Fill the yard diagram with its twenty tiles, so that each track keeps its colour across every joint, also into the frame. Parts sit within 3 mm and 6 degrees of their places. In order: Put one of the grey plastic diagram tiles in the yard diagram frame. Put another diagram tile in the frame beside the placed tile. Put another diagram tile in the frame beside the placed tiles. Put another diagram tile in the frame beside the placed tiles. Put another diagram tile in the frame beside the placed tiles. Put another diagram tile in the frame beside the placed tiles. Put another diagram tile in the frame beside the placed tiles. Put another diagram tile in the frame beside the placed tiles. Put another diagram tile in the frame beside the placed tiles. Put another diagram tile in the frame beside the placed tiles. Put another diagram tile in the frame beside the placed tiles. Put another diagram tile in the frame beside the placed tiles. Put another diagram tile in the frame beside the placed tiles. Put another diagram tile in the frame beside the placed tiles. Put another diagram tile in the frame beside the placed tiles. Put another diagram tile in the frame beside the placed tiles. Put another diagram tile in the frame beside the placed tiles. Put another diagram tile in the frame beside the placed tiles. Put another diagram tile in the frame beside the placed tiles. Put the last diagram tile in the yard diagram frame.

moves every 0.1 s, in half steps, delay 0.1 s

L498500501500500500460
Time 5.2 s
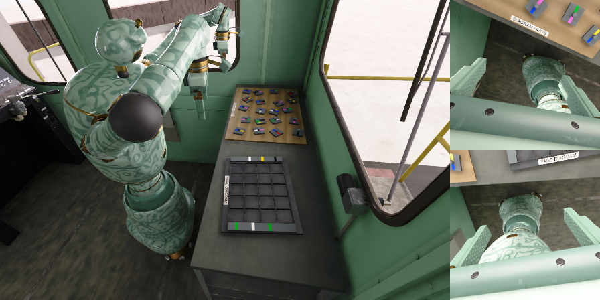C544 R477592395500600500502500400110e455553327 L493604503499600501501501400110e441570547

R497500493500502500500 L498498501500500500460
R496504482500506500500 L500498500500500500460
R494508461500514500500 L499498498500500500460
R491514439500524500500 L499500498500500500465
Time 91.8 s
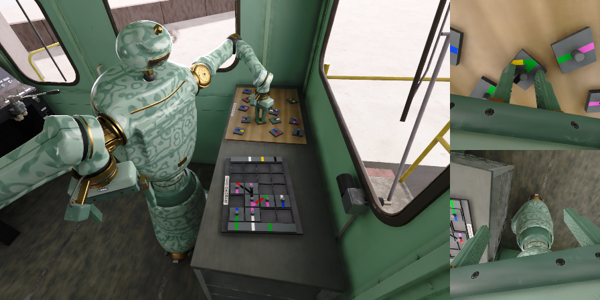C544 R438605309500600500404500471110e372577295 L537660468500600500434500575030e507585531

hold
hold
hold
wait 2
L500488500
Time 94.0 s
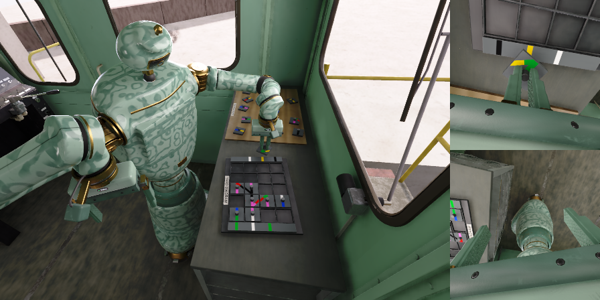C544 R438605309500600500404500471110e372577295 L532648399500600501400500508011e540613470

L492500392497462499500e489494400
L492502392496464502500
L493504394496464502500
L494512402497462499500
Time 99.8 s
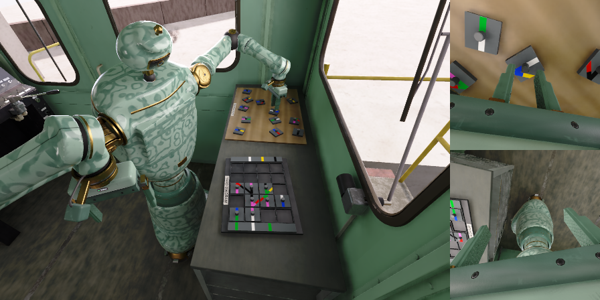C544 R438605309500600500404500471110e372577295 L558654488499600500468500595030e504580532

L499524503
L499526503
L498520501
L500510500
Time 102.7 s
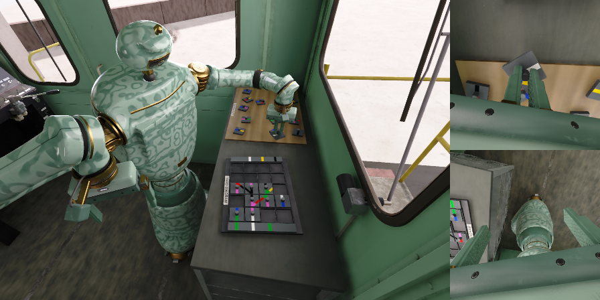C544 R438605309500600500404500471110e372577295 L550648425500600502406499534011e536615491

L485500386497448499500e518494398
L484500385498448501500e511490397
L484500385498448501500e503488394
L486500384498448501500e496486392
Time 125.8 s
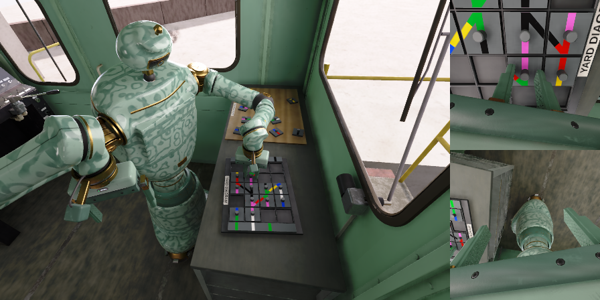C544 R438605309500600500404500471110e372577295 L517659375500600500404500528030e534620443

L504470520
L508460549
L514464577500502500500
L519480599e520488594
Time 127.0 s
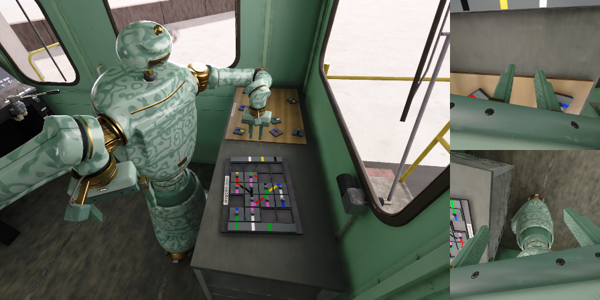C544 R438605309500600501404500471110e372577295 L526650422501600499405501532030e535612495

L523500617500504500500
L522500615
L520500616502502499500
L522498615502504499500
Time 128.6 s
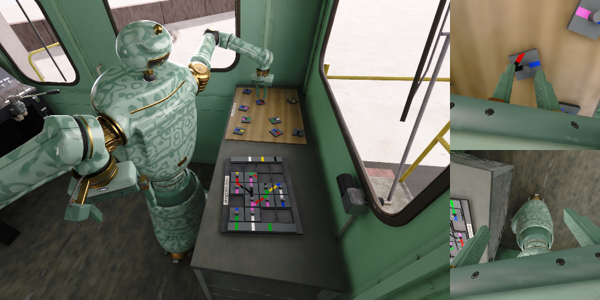C544 R438605309500600500404500471110e372577295 L543654514500600499409500541030e479578542

hold
hold
hold
L497512497
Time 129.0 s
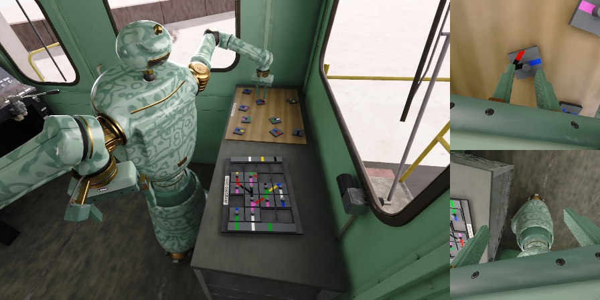C544 R438605309500600500404500471110e372577295 L543654515500600500409500541030e479579542

L494522496e501512502
L497524497
L499520498
L500510500
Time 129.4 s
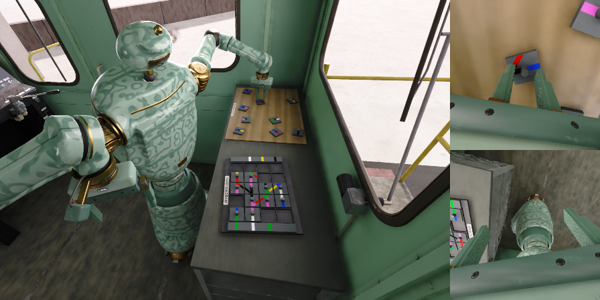C544 R438605309500600500404500471110e372577295 L543658514500600500409500541030e480580542

L498502501
hold
L498500501500500500470
hold
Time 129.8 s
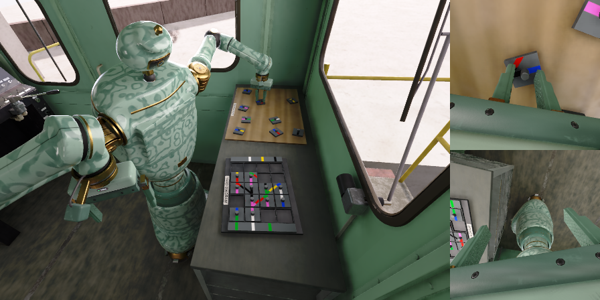C544 R438605309500600500404500471110e372577295 L542659514500600500409500541030e480581542

hold
hold
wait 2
L500486500
L500472496
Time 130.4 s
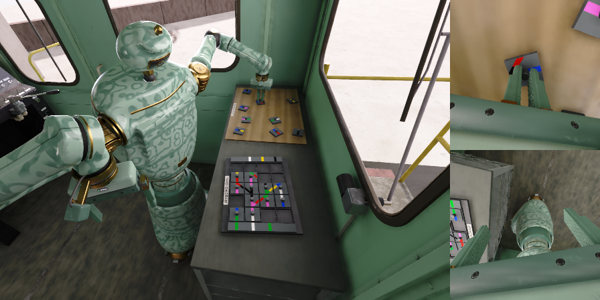C544 R438605309500600500404500471110e372577295 L542659514500600500409500541011e480581542

L498454475500506500500
L495446448500514500500
L491458419500524500500
L490478397498534501500e541516495
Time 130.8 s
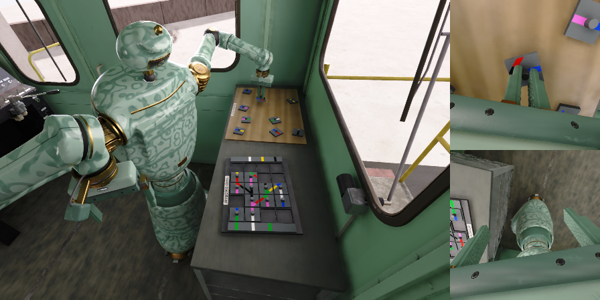C544 R438605310500600500404500471110e372577295 L542651509500600500411500545011e480578541

L489492387498538501500
L491498384500538500500
L488500383500538500500
L488500383498540501500
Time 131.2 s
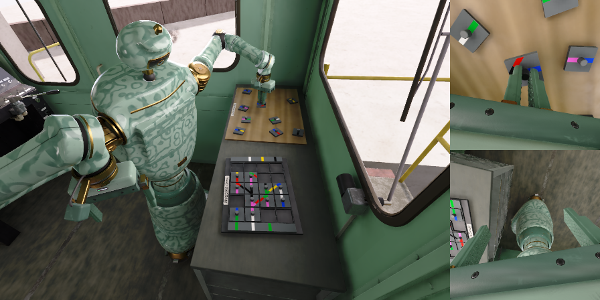C544 R438605310500600500404500471110e372577295 L540648486500600500426500567011e492582539

L489500385498540501500
L489500385498540501500
L489498385500538500500
L489498385500538500500e592580407
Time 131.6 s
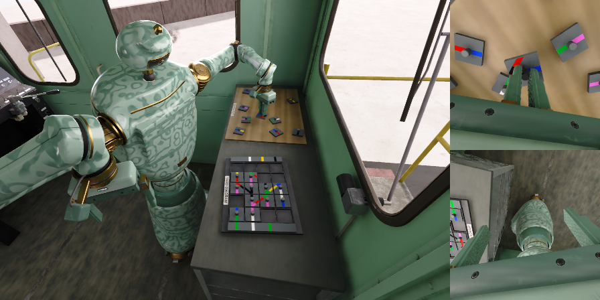C544 R438605309500600500404500471110e372577295 L538648464500600500445500584011e512596529

L489498385500540500500
L488498383500540500500
L488500383497540499500
L489500385497540499500
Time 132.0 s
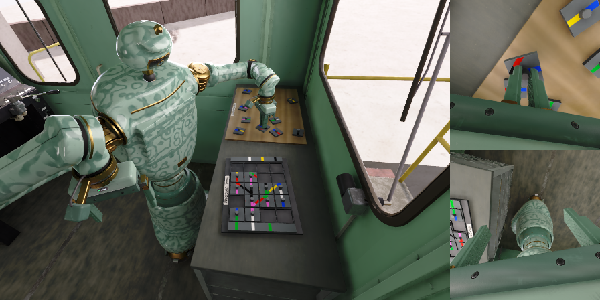C544 R438605309500600500404500471110e372577295 L536648437500600501475499597011e530610506

L487500386498538501500
L487498386500538500500
L487498386497540499500
L487500386497540499500e508504385
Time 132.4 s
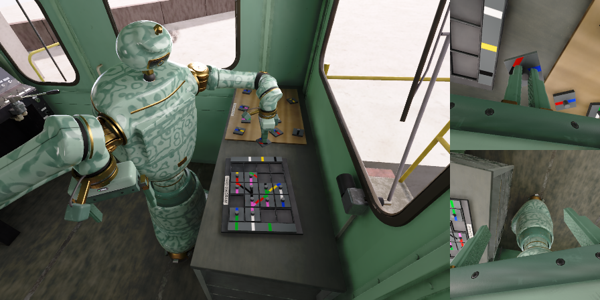C544 R438605309500600500404500471110e372577295 L533648412500600501504499600011e539614480

L489502385498540501500
L489502387498540501500e491498390
L490512397497538499500
L493522414497536499500
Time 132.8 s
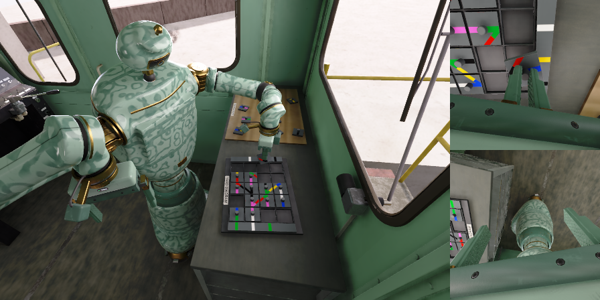C544 R438605309500600500404500471110e372577295 L531648387499600501533500594011e539614455

L495530448497528499500
L499528478497518499500
L501518497498508501500
hold
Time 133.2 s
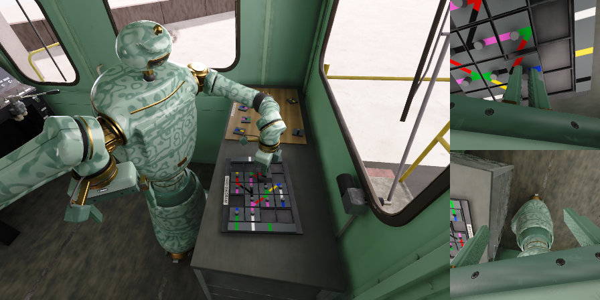C544 R438605309500600500404500471110e372577295 L530653375500600500551500586011e535620443

hold
hold
L500506500
L500514500500502500500
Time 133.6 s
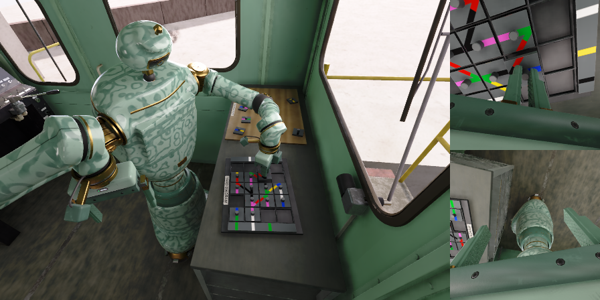C544 R438605309500600500404500471110e372577295 L530654374500600500553500585011e534621443

L500518500
L500516500
L501514502
L499512503
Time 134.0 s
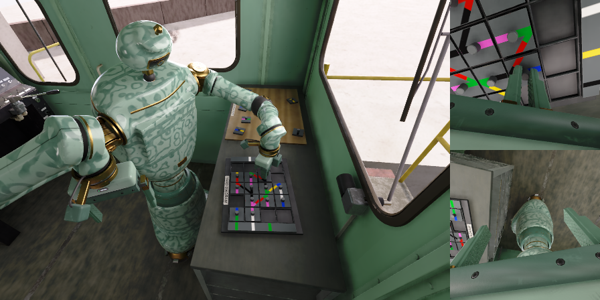C544 R438605309500600500404500471110e372577295 L530658374500600500554500584011e533623443

hold
hold
L500500500
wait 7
L500498500500500500519
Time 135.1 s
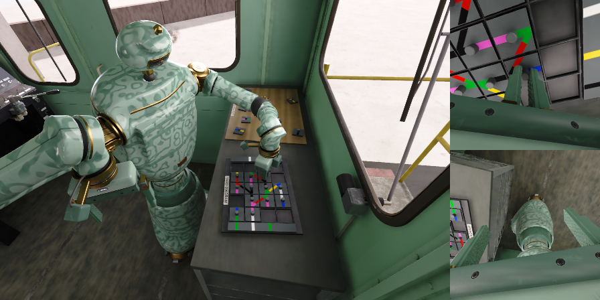C544 R438605309500600500404500471110e372577295 L530659374500600500554500584011e533624443

hold
hold
L498494501
L499484503
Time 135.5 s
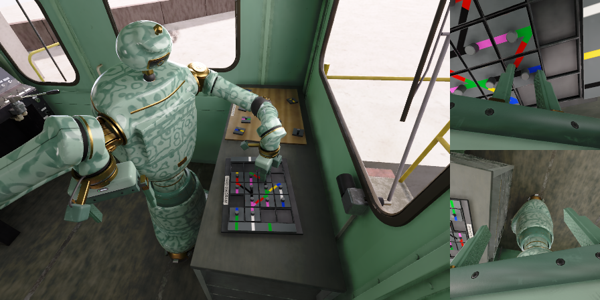C544 R438605309500600500404500471110e372577295 L530659374500600500554500584030e533624443

L503470516
L511460539
L519464564
L526478585500502500500
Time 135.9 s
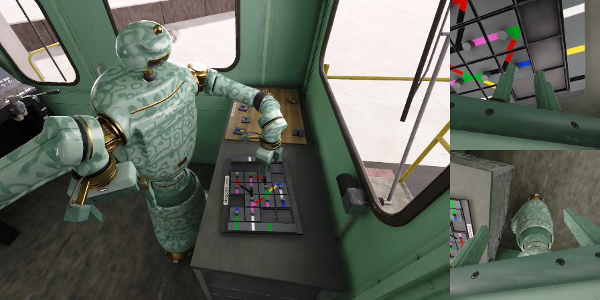C544 R438605309500600501404500471110e372577295 L532652380500600500554500584030e536620447

L532492597
L532498602500502500500e506506598
L532500602500502500500e497508597
L532500602e492504597
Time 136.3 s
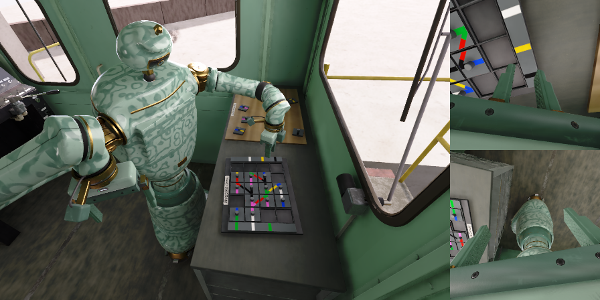C544 R438605309500600501404500471110e372577295 L538651400500600499555501583030e539618466

L532500602500502500500
L532500602
L533500599503502501500
L531502600503504501500
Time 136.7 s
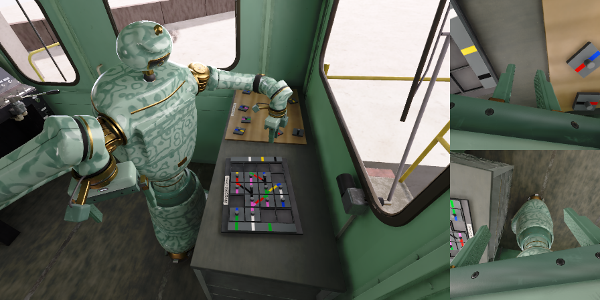C544 R438605309500600501404500471110e372577295 L544651418500600499556501583030e536619487

L531504596
L527510586499502498500
L519514564
L512516536e481508526
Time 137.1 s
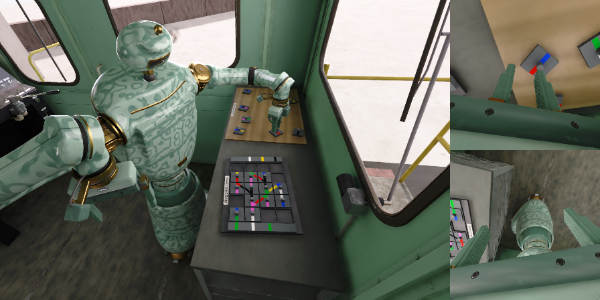C544 R438605309500600501404500471110e372577295 L551652440500600499558501582030e529617505

L507514516
hold
hold
hold
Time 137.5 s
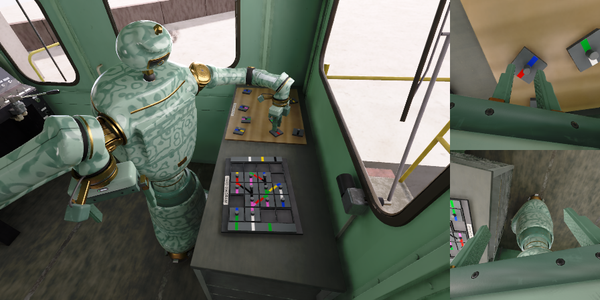C544 R438605309500600500404500471110e372577295 L553654443500600499558501582030e527618509

L503510501
L505522502
L505524502
L501520502
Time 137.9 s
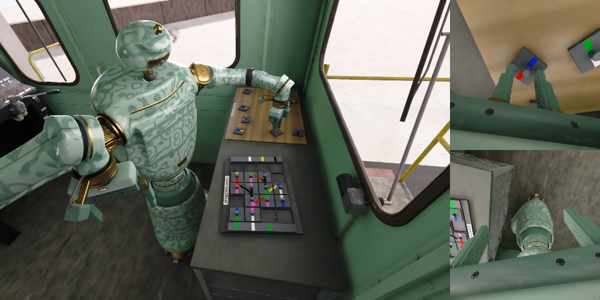C544 R438605309500600500404500471110e372577295 L553657444500600499558501582030e526619509

hold
hold
hold
L500500500500500500470
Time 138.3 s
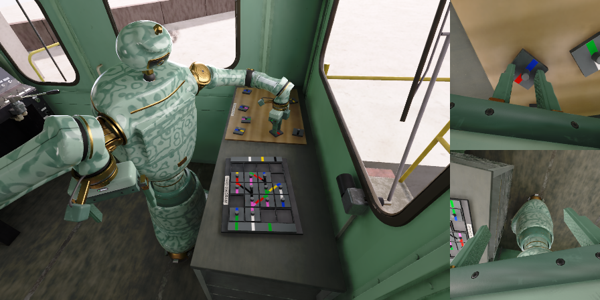C544 R438605309500600500404500471110e372577295 L553659444500600499558500582030e526621509

hold
hold
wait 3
L500490500
L500480500
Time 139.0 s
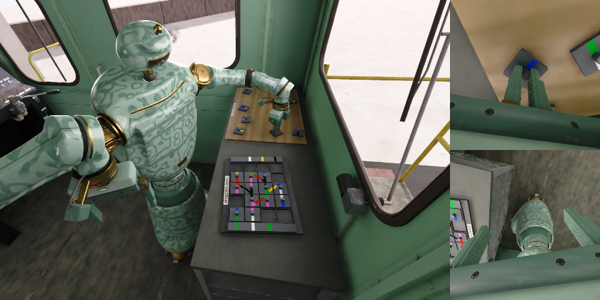C544 R438605309500600500404500471110e372577295 L553659444500600499558500582011e526621509

L499466492500490500500
L496456480500478500500
L493456459501458502500
L490466443501440502500
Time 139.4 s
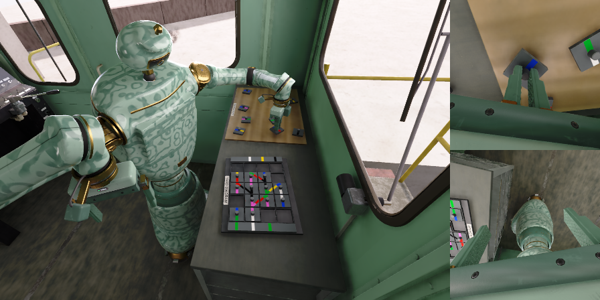C544 R438605309500600500404500471110e372577295 L553653442501600499551500586011e528617507

L490480432501430502500
L488490429500428500500
L488496427500428500500
L488498427498428501500
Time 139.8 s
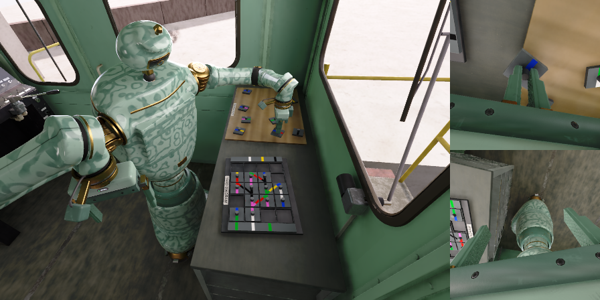C544 R438605309500600500404500471110e372577295 L551648428500600500506500600011e535613495

L489498426498428501500
L490498428500428500500e517490434
L488498429500428500500e514490433
L488498429498428501500
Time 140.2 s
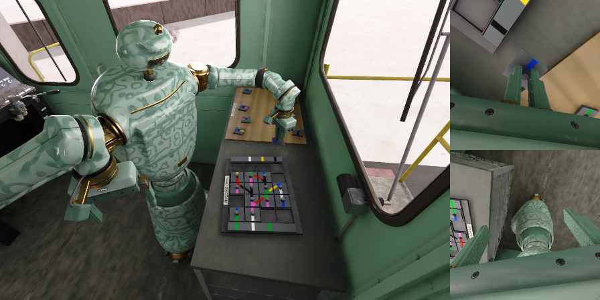C544 R438605309500600500404500471110e372577295 L549648412500600500454500589011e539610482

L488498427498430501500
L488498427500430500500
L488498429500428500500
L488498429498428501500
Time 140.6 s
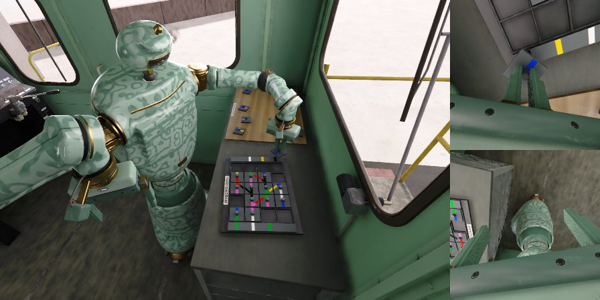C544 R438605309500600500404500471110e372577295 L547648397500600501416500554011e541606467

L488502429498428501500
L489508431500430500500
L490514437500430500500e489496441
L491520449497432499500
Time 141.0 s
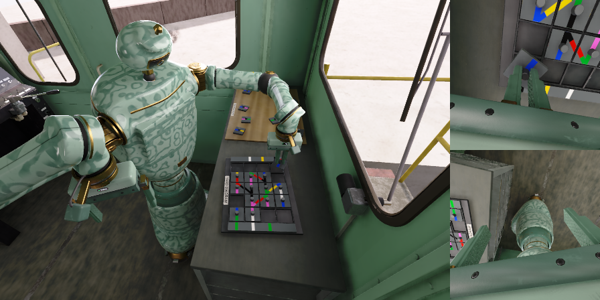C544 R438605309500600500404500471110e372577295 L544649381500600501400500504011e540601453

L496522471497448499500
L498518490498468501500
L497510499498484501500
hold
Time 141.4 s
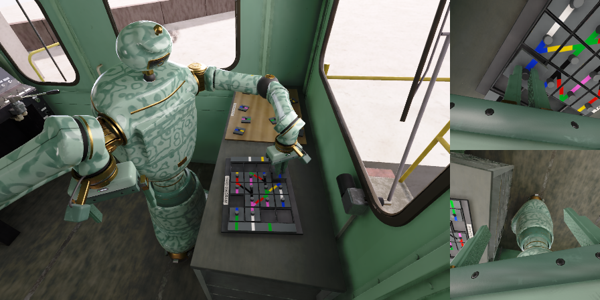C544 R438605309500600500404500471110e372577295 L543654374500600500406500466011e539602446

L501500502
hold
hold
L498506501
L497512499
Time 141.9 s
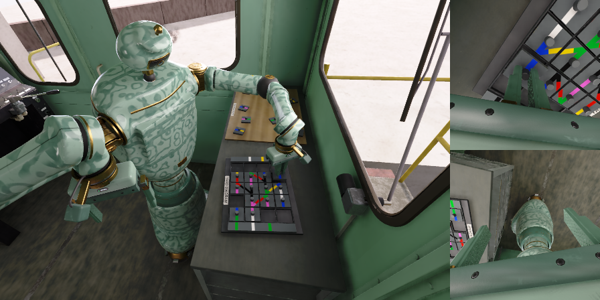C544 R438605309500600500404500471110e372577295 L544654374500600499407500463011e539602446

L497516499
L500516500
L501514502
L498510501
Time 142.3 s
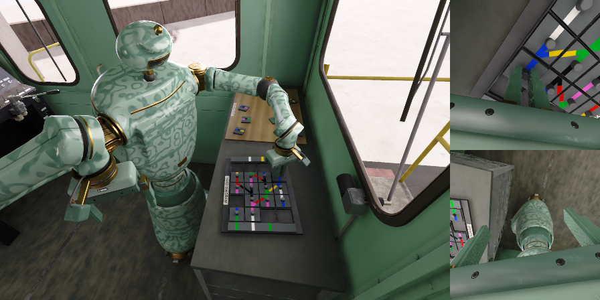C544 R438605309500600500404500471110e372577295 L543657374500600500407500464011e539604446

L501508502
hold
hold
L500500500500500500519
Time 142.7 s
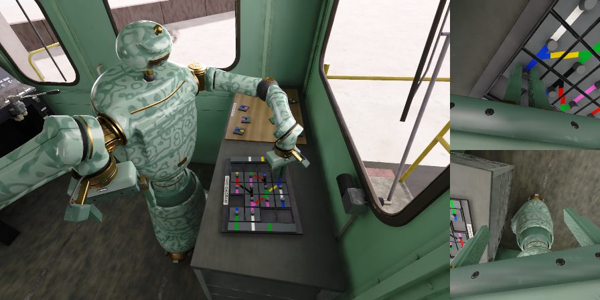C544 R438605309500600500404500471110e372577295 L543659374500600499407500464011e539605446

hold
hold
hold
L498492501
L498480501
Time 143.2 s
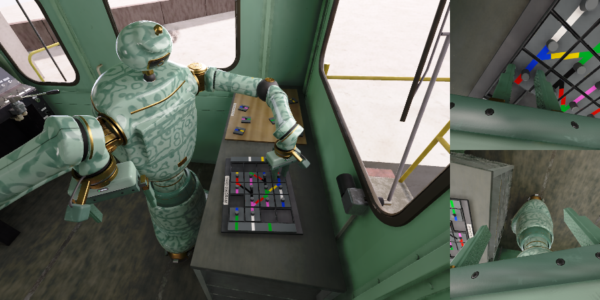C544 R438605309500600500404500471110e372577295 L543659374500600500407500463030e539605446

L505468515500502500500
L513460540500506500500
L521464567500512500500
L529476590500518500500
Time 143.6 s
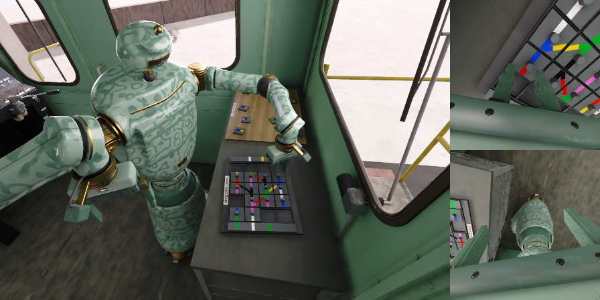C544 R438605309500600501404500471110e372577295 L544654376500600500406500465030e540602450

L534490601502524499500
L533498606502526499500
L534500607502526499500
L534500607501526502500
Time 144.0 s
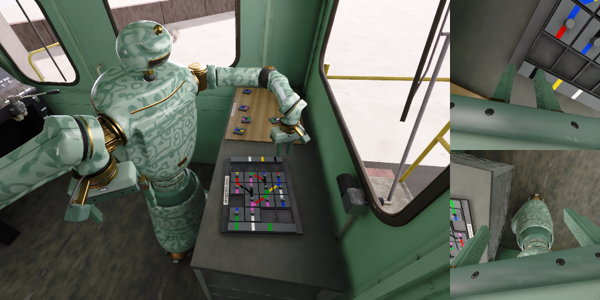C544 R438605309500600501404500471110e372577295 L550650395500600500402500478030e542601469

L534500607501528502500
L535500605502528499500
L535500605502526499500
L533500606502526499500
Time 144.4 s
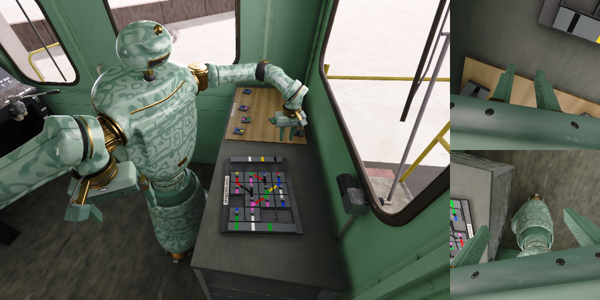C544 R438605309500600501404500471110e372577295 L559650420500600500400500501030e538603489

L533500606500526500500
L533500606500526500500
L535500605502526499500
L535500605502526499500
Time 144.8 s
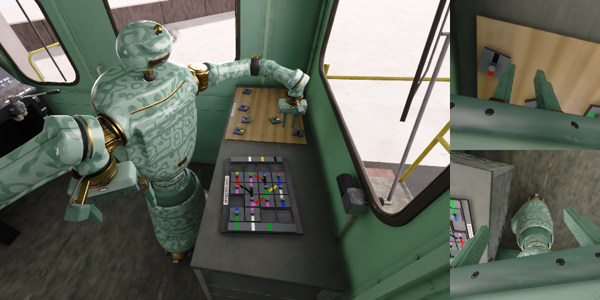C544 R438605309500600501404500471110e372577295 L566650443500600499402500520030e531603506

L533498606502526499500
L533498606499526498500
L533500606499526498500
L534500603502526499500
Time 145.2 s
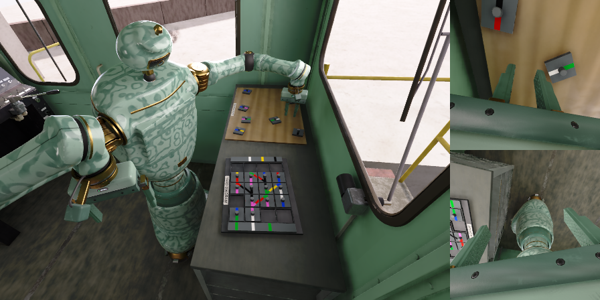C544 R438605309500600501404500471110e372577295 L573650465500600500408500539030e524602517

L534500603502526499500
L534500603502526499500
L533500606501528497500
L533500606501528497500
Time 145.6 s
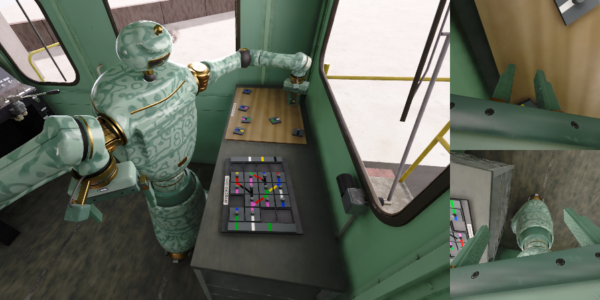C544 R438605309500600500404500471110e372577295 L581650487499600500417500555030e518600523

L533502599501526497500
L529510590502526499500
L522514569502522499500
L513516540502516499500
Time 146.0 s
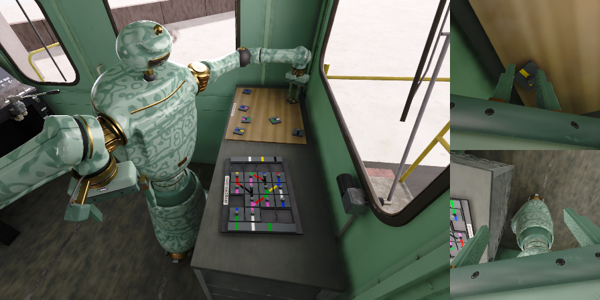C544 R438605309500600500404500471110e372577295 L588651509500600500429500571030e517600524

L507514516
L502508505500504500500
hold
hold
